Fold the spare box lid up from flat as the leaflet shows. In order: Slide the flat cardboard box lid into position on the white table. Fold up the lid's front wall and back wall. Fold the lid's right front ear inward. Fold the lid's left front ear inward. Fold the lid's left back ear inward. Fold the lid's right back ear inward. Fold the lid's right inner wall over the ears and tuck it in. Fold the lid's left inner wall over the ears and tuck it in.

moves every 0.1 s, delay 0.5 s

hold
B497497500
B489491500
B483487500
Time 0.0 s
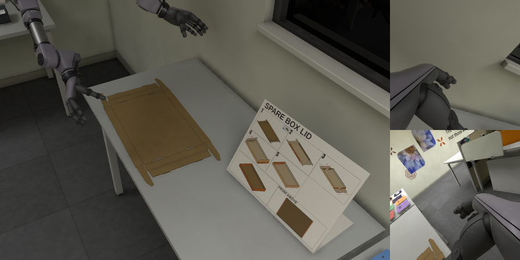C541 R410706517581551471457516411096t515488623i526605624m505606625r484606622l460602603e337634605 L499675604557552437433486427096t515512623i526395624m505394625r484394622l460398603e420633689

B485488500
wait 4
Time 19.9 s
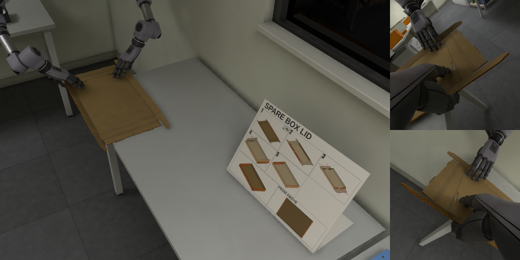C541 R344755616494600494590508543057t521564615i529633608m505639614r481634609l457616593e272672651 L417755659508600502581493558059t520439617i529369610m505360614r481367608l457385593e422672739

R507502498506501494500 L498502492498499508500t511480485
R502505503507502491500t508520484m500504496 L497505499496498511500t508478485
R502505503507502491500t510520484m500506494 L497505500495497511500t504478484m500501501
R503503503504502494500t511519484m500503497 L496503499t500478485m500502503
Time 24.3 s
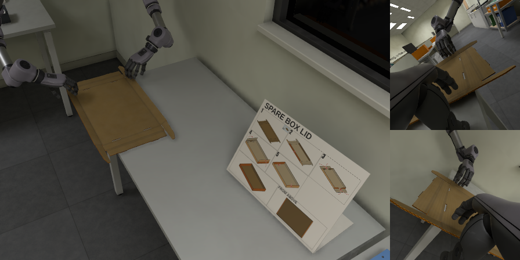C541 R352750602520597511591477534062t515511624i524588626m505589625r485589622l463589609e273678638 L426751645480597488576523561063t515489624i524411625m505411625r485411622l464414610e433679731

R516506503496500508500i500498500m500498500l500500499 L483506485505499492500r500502500
R518505504497500506500m500499500l499502498 L482504486504500493500
R517503507499500503500 L483503488503500496500r500501500
R516500509 L482502489t500498500
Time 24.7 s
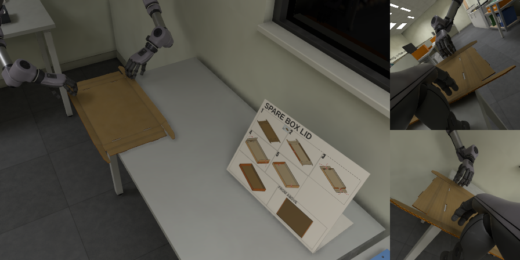C541 R352750602520597511591477534058t515511624i524585626m505585625r486585622l464583611e273678638 L426751645480597488576523561059t515489624i524415625m505415625r486414622l464414610e433679731

R515499509499500502500 L483501491501500499500
R514498508497501505500 L485500492501499498500t500497500
R512498506497502506500 L488499494502498497500t500495500
R509497505498502505500t501509501 L491498495502498497500t501490500
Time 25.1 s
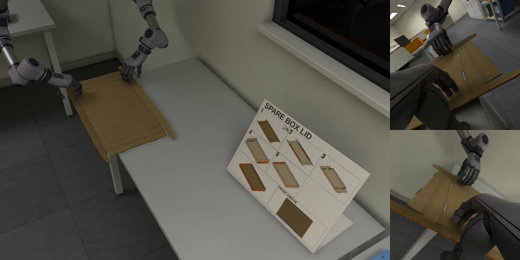C541 R357753604512599506593487535056t515511624i524582626m505583625r486583622l465581610e279682642 L420752640490599494577511562058t515490624i524418625m505417625r486417622l464417610e425683727

R507497503499502503500t502513501 L493498497501498498500t502485500
R506498504499501502500t503517501 L494499497501498499500t503482500
R506498504499501502500t503521500 L494499498501498499500t504480500
R506498505499501502500t504524500 L493499497501499498500t505478500
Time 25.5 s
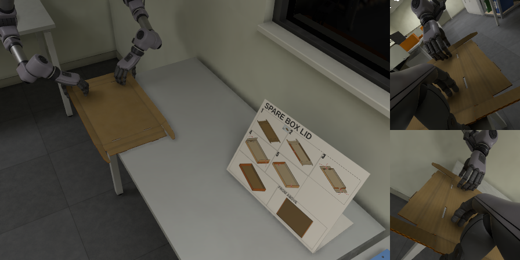C541 R363753607507600504593492535064t514504624i524582626m505582625r486583622l464583609e286685647 L414753636494600496577507563064t514496624i524418625m505417625r486417622l464417610e416685723

R508498505499501503500t505527499 L492499497502499497500t506476499
R509499506500500505500t505529499 L490499497504499497500t506474499
R511499507500500506500t506531498 L489500496505499498500t507472499
R512499508501501505500t506533498 L489500496505499498500t508470498
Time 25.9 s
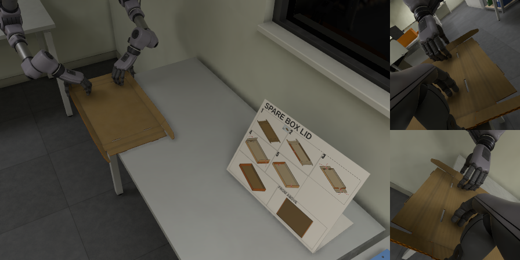C541 R365752608502600501594498534070t513498624i524582626m505582625r486583622l464583609e290685651 L412752636499600499576502565067t512499624i524418625m505417625r486417622l464417610e411686722

R511500508501501504500t506534497 L489500496504499499500t508468498
R509501506501501503500t506533496 L490501496503499500500t508467497
R508501506t506533496 L490501497t508467497
R508500506502501500500t506534496 L491501497501499501500t508467496
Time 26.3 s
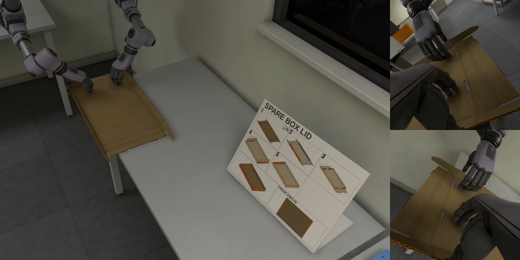C541 R367751609497600499594503533068t512499624i524582626m505582625r486583622l464583609e294686654 L411752635503600502576496565067t512499624i524418625m505417625r486417622l464417610e407686720

R508500506t506534496 L491501498t508466496
R508500505t507535495 L490501497t509464496
R506500505t507536495 L491501498500499502500t509464495
hold
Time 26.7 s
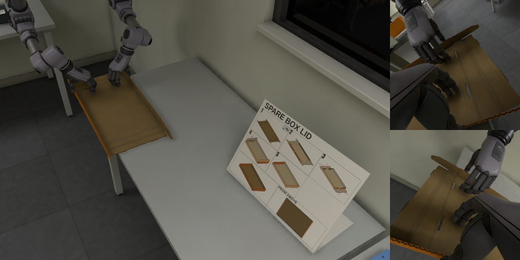C541 R369751610488599498593512534063t513504624i524582626m505582625r486583622l464583609e301687657 L409751633507599509575488565063t513495624i524418625m505417625r486417622l464417610e401687716

Rt506535494
hold
hold
Lt506468494
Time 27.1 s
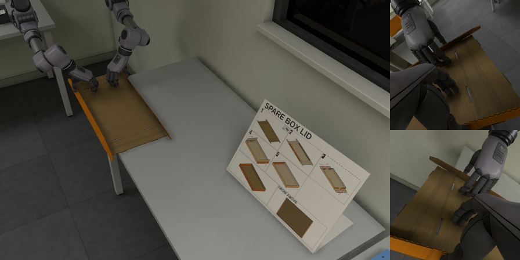C541 R371751611487599499593513533061t514506624i524582626m505582625r486583622l464583609e305687659 L407751633508599510575487565062t514495624i524418625m505417625r486417622l464417610e397687714

hold
hold
Lt505469494
hold
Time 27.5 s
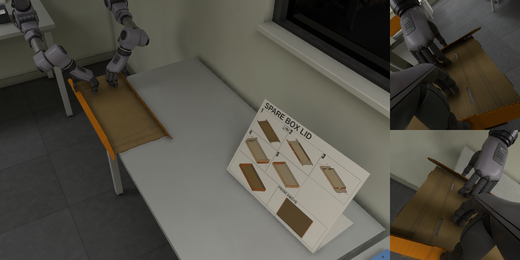C541 R372751612487599499593512534058t515509624i524582626m505582625r486583622l464583609e305687659 L406751632508599511575487565058t516491624i524418625m505417625r486417622l464417610e397687714

Rt506531494
hold
Lt505470495
R504500504502501498500 Lt505471495
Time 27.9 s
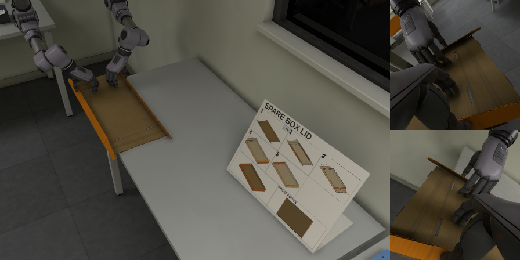C541 R372751612487599499593512534057t515510624i524582626m505582625r486583622l464583609e305687659 L406751632508599511575487565057t516490624i524418625m505417625r486417622l464417610e397687714

R506500505504501494500t505530495
R507501505505501490500t505529495 Lt505471495
R506502505505501489500 Lt504472495
R506504505505500490500 L495500498499499503500t504472496
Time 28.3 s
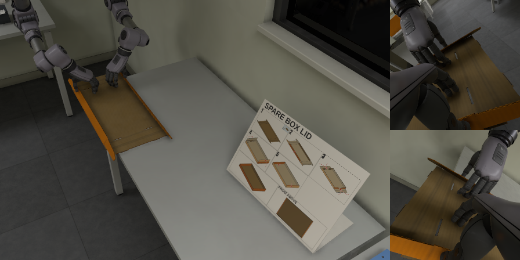C541 R372751612487599499593512534057t515510624i524582626m505582625r486583622l464583609e305687659 L406751633508599511575487565057t516489624i524418625m505417625r486417622l464417610e397687714

R506506505505500491500t506532495 L494500497496499506500
R505508505505501491500 L492501496494499509500t505472496
R504509505505501492500t505534496 L492502497493499510500t505471496
R504511505504501493500t505534496 L493503497494499510500
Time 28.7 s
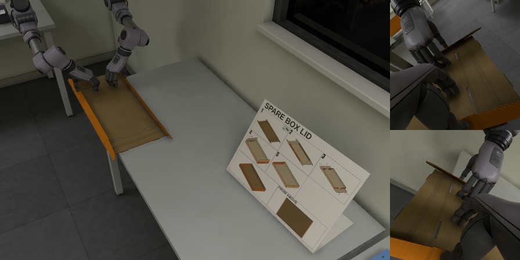C541 R373750612493600502594506534058t515509624i524582626m505582625r486583622l464583609e303687658 L406751633507599511575487565057t515490624i524418625m505417625r486417622l464417610e397687714

L494505498495500509500
L495507499495500509500t506464496
L495509499495499508500t505462496
Rt504535496 L495510499495499507500
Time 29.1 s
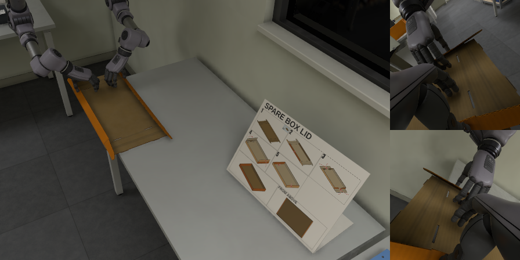C541 R374750613503600507594495534063t515504624i524582626m505582625r486583622l464583609e300687655 L405751632502600507575494566062t514494624i524418625m505417625r486417622l464417610e399687715

L494511499496499506500t505461495
hold
hold
Lt504461494
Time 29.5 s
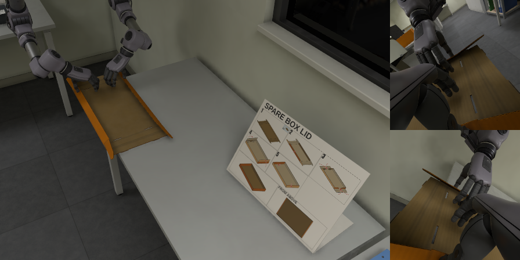C541 R374750613505600508594493533064t515504624i524582626m505582625r486583622l464583609e299687655 L404750631493600501576504565067t514499624i524418625m505417625r486417622l464417610e402687716

Lt504461494
Lt504461494
Rt504536495 Lt504461494
hold
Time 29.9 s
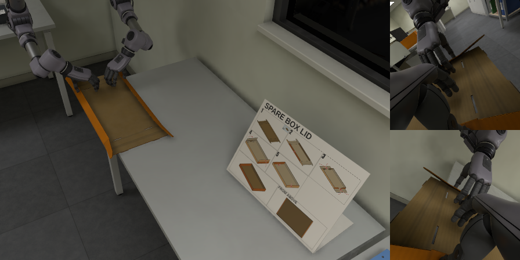C541 R374750613504600508594493533064t515504624i524582626m505582625r486583622l464583609e299687655 L404750631491600500575507566066t515498624i524418625m505417625r486417622l464417610e403687717

hold
hold
Rt505536495
hold
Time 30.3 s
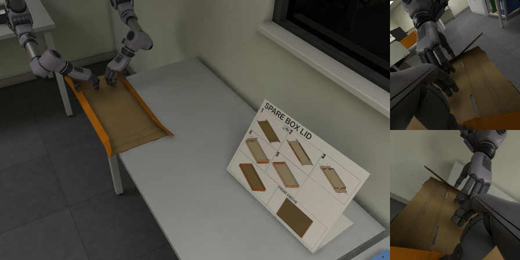C541 R374750613504600508594493533064t514503624i524582626m505582625r486583622l464583609e299687655 L404751631491600500575507566064t515497624i524418625m505417625r486417622l464417610e403687717

L493510498t504461493
Rt504537495
hold
Lt504461493
